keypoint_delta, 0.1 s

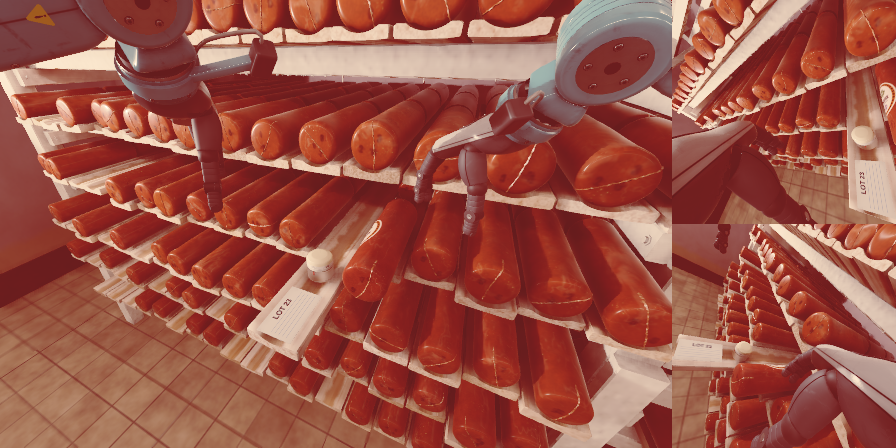R 155 187 346, -4 100 -1, -37 -1 93, 84, tips 15 -3 124, 21 96 126, 4 96 125. L -162 147 343, 0 100 0, 35 0 -94, 96, tips 15 12 123, 21 -106 124, 4 -106 125. Camera 1733, 0 52 85, 100 0 0

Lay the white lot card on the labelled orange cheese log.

R514538497481500502473496489t500501500i500499500m500500500 L501500500
